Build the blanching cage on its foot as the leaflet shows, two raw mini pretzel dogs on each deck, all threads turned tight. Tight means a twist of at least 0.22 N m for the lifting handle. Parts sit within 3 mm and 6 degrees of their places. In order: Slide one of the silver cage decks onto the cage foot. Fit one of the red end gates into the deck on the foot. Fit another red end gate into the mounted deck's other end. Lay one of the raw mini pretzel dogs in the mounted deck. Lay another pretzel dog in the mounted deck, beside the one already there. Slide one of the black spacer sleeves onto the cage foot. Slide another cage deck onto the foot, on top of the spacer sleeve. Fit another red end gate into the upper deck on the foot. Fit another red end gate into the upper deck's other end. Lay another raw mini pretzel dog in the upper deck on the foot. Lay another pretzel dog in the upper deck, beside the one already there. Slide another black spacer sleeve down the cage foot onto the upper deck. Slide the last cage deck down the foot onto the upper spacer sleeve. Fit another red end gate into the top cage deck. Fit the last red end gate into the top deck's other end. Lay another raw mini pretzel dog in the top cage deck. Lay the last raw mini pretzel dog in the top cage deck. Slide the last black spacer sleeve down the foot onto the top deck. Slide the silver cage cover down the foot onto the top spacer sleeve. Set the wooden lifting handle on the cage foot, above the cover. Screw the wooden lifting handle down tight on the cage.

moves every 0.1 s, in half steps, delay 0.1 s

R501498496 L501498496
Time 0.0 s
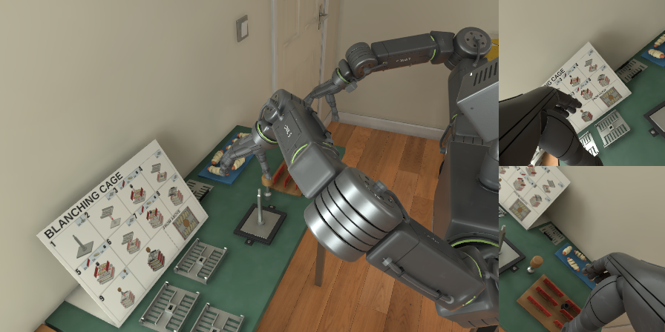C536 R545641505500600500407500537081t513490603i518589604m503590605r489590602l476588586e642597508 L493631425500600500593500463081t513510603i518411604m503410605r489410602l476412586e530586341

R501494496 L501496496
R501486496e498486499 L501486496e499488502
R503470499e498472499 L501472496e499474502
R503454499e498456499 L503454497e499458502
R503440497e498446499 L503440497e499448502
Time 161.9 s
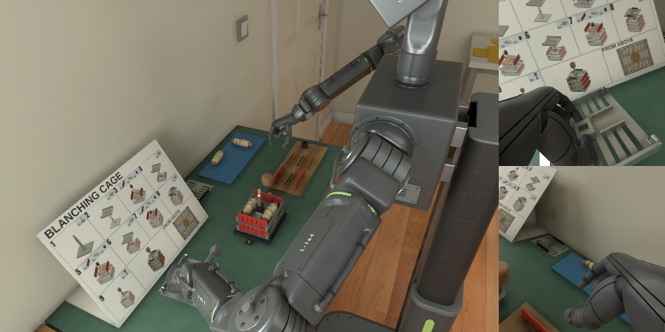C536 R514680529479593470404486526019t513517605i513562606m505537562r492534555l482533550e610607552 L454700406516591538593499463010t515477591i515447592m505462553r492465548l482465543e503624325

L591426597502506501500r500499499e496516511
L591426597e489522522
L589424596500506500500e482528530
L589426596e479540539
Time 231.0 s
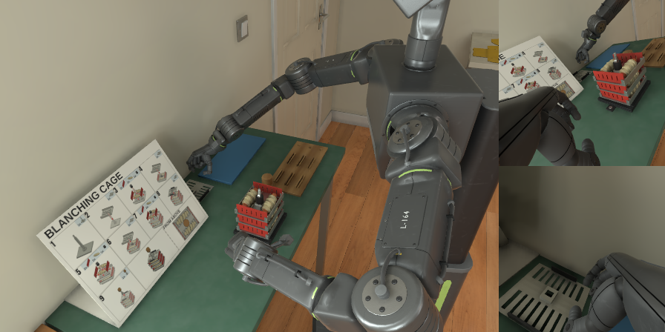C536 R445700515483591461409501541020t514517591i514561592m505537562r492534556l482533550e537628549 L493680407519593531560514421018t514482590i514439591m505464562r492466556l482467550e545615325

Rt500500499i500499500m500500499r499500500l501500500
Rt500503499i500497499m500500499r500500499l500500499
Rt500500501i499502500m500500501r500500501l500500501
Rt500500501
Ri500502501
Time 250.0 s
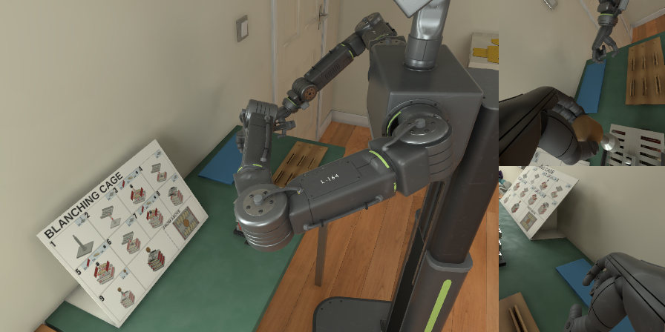C536 R510681538489593465401486496018t514518590i514561592m505537562r491534555l482533550e597603575 L496651468500600501531501405028t513481604i518440606m503441605r490446602l477445592e502617373

hold
hold
hold
hold
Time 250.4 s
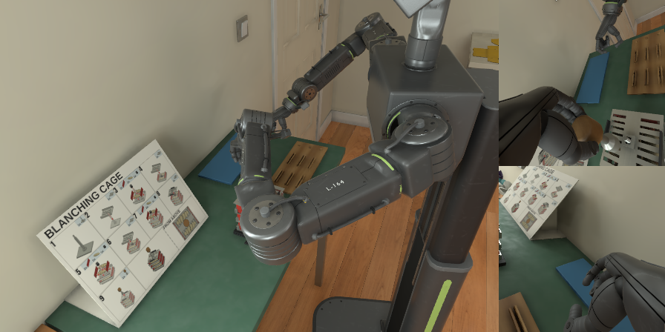C536 R510681538489593465401486496018t514518590i514561592m505537562r491534555l482533550e597603575 L493653463500600500534500406028t513481604i518440606m503441605r490446602l477445592e505618366

hold
L518506502
L533512509503498499500
L535518509
L527518507t501478494m501507497
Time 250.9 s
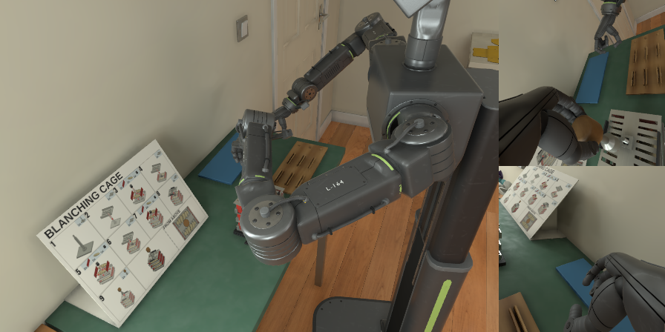C536 R510681538489593466401486496018t514518590i514561592m505537562r491534555l482533550e597603575 L494654463500600500534500406028t513481604i518440606m503441605r490446602l477445592e505619366

L514518502
L507516498
L503512497
hold
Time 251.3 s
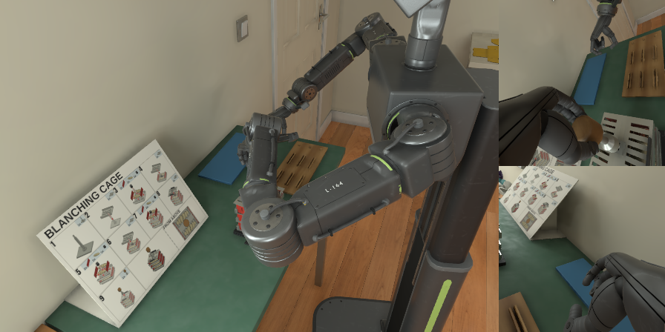C536 R510681538489593465401486496018t514518590i514561592m505537562r491534555l482533550e597603575 L498657464500600501535501406028t512481604i518440606m503441605r490446602l477445592e506621367

hold
hold
L501498498
L501492496
L503490497
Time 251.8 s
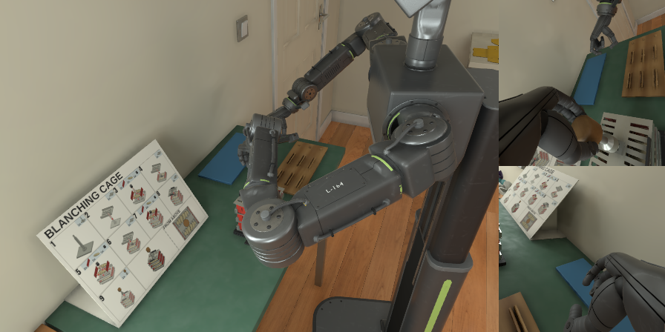C536 R510681538489593465401486496018t514518590i514561592m505537562r491534555l482533550e597603575 L498657464500600501535501406028t512481604i518440605m503441605r490446602l477445592e506621367

L506492496
L506496496
L505504497
L503508497
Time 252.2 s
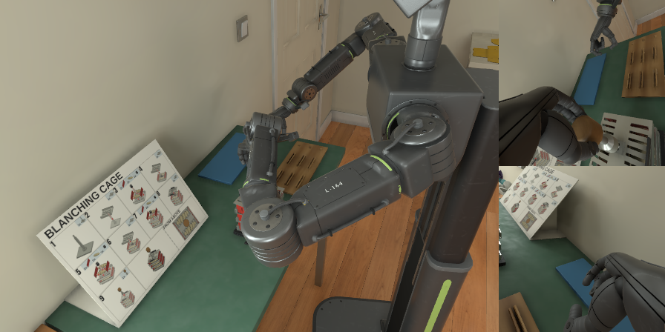C536 R510681538489593465401486496018t514518590i514561592m505537562r491534555l482533550e597603575 L498656464500600501535501406028t512481604i518440605m503441605r490446602l477445592e505621367

L501510498
hold
hold
L503500497
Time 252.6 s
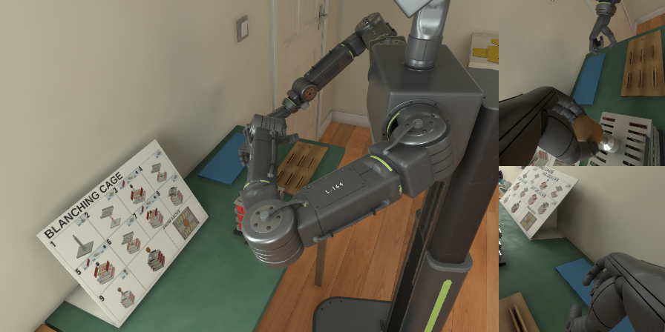C536 R510681538489593465401486496018t514518590i514561592m505537562r491534555l482533550e597603575 L498657464500600501535501406028t512481604i518440605m503441605r490446602l477445592e506621367

hold
hold
hold
L501502498
L501508498t503478493m501507498
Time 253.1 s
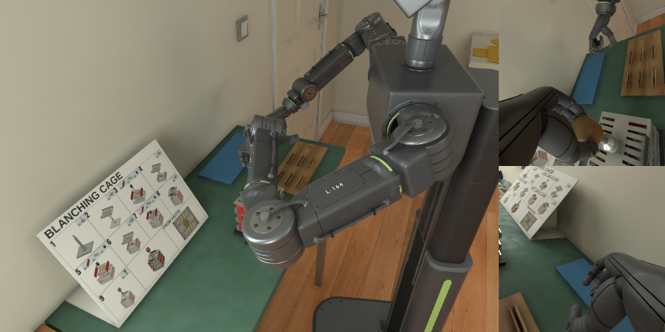C536 R510681538489593465401486496018t514518590i514561592m505537562r491534555l482533550e597603575 L498657464500600501535501406028t512481604i518440605m503441605r490446602l477445592e506622367

L501512498
L503514497
hold
hold
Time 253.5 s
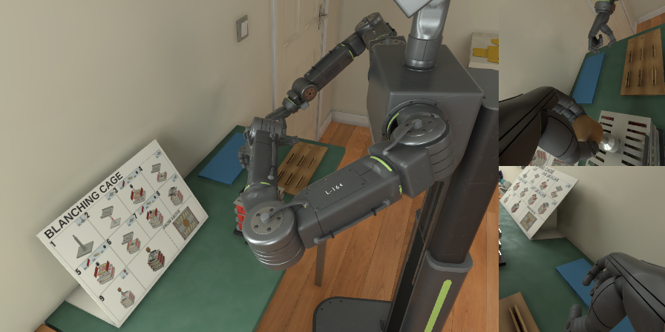C536 R510681538489593465401486496018t514518590i514561592m505537562r491534555l482533550e597603575 L498659464500600501535501406028t513481604i518440605m504441605r490446602l477445592e506623367

hold
L503502497500524500500t502481494i499514496m500506498
L503502497500548500500t502484496i499512497m500505499
L503502497500584500500t502487497i499511497
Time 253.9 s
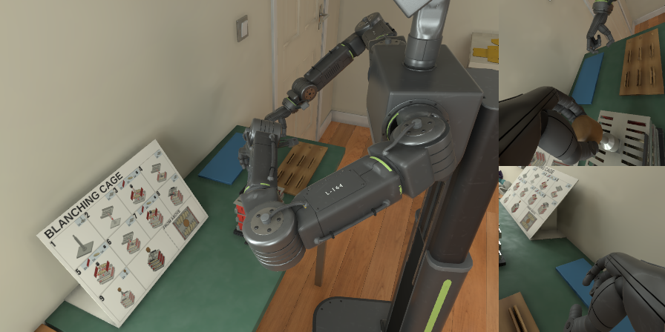C536 R510681538489593465401486496018t514518590i514561592m505537562r491534555l482533550e597603575 L498660464500600501530501405028t513481604i518439605m504441605r490446602l477445592e506623367

L501502496500608500500t501489498i499510498
L501502496500626500500t501491498i499509498
L501502496501634498500m501504499e476488562
L501502496501638498500t500492499i500509499e468466580
